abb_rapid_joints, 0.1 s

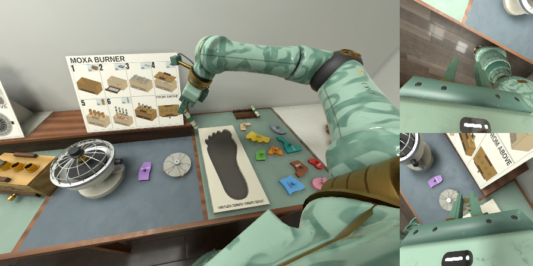R joints 112 57 -92 112 111 -78 33, 544 -200 229, 39 31 -87, 71 -70 7, 16. L joints 1 118 19 122 148 -100 56, 385 365 260, 0 2 -100, -20 -98 -2, 38. Torso joints 266. Base. Head -32 45. Camera 166 -43 504, 61 -37 -70, -52 -85 0
T_ROB_R: MoveAbsJ [111.9,56.7,-92.0,112.4,111.3,-77.8,33.0], vmax, fine, tool0;
T_ROB_R: g_MoveTo 16.2;
T_ROB_L: MoveAbsJ [1.1,117.8,19.3,121.6,147.7,-100.0,56.1], vmax, fine, tool0;
T_ROB_L: g_MoveTo 37.7;
Set_torso [266.3];
Set_base [0.0,0.0,0.0];
Set_head [-31.6,44.7];

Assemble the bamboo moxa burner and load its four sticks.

T_ROB_R: MoveAbsJ [113.0,52.7,-92.5,114.8,102.7,-75.5,48.6], vmax, fine, tool0;
T_ROB_R: g_MoveTo 0.2;
Set_base [-0.1,-0.2,0.0];
Set_head [-31.4,44.7];
